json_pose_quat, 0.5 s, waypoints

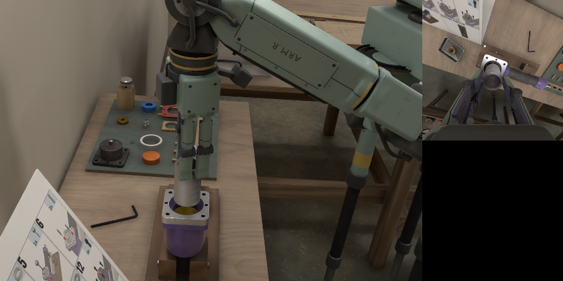R 689 160 246, 0 0 -100, 0 -100 0, 39. Camera 898 758 666, -32 -79 -52, -94 34 6
{"arm": {"position": [0.689, 0.160, 0.246], "rotation": [0.001, -1.000, 0.000, -0.001], "gripper": 0.039}}

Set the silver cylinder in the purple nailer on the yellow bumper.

{"arm": {"position": [0.689, 0.161, 0.231], "gripper": 0.031}}
